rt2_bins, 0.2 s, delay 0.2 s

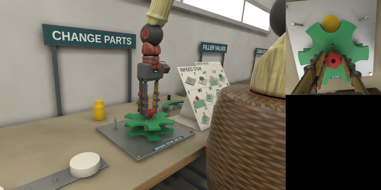R 428 -67 929, 0 0 -100, -46 -89 0, 40. Base. Camera 182 525 1140, 41 -88 -23, -90 -43 2

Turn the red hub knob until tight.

0 128 128 128 128 128 45 193 128 128 128
